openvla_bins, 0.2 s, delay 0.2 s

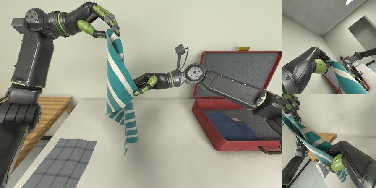R -28 -13 386, -80 56 -22, -50 -41 76, 25, tips 15 28 124, 21 67 126, 4 69 126, -13 68 122, -27 70 110. L -84 -180 310, 82 49 30, -58 65 49, 0, tips 16 -49 120, 18 -60 126, 4 -54 124, -13 -51 122, -28 -52 109. Base. Head 0 35. Camera 640, 0 -81 -58

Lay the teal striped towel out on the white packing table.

128 128 128 128 128 128 50 128 126 128 128 129 128 128 127 128 128 128 128 128 128 128 128 128 128 128 128 128 0 128 128 128 128 128 128 128 128 128 128 128 128 128 128 128 128 128 128 128 128
